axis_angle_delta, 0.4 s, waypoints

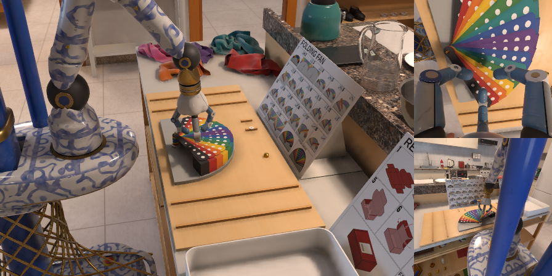R 401 -42 884, 8 6 -100, 83 -55 4, 40, tips 0 -28 132, 25 14 133, -24 13 132. Base. Camera 216 -1170 1573, 16 84 -52, 98 -20 -2

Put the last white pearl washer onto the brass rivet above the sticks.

position: 13.9 7.3 -0.1; rotation: -0.15 0.11 0.98 23.1; gripper: 4.0; index: 0.1 0.1 0.0; middle: 0.0 0.0 0.1
base: 0.0 0.0 0.0
